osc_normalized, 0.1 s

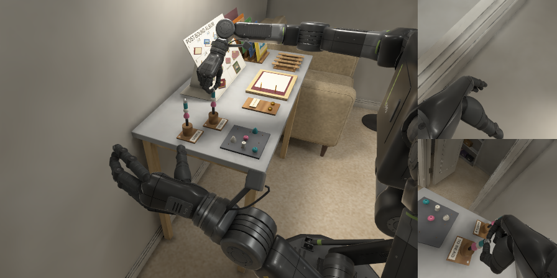R 605 -175 146, 0 0 -100, 18 98 0, 2, tips 18 34 105, 18 58 107, 6 43 71, -10 40 63, -21 40 56. L 475 362 336, 76 -65 5, -60 -73 -32, 96, tips 15 12 123, 21 -106 124, 4 -106 125, -13 -107 122, -28 -104 102. Base. Camera 221 640 662, 34 -69 -64, -90 -43 -2

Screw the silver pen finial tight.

[0.002, 0.000, -0.002, -0.007, -0.001, -0.180, 1.00, 0.000, 0.000, 0.000, 0.000, 0.000, 0.000, 0.000, 0.000, 0.000, 0.000, 0.000, -0.006, 0.000, 0.000, 0.000, 0.003, 0.002, -0.002, 0.000, 0.000, 0.000, -1.00, 0.000, 0.000, 0.000, 0.000, 0.000, 0.000, 0.000, 0.000, 0.000, 0.000, 0.000, 0.000, 0.000, 0.000, 0.000, 0.000, 0.000, 0.000]
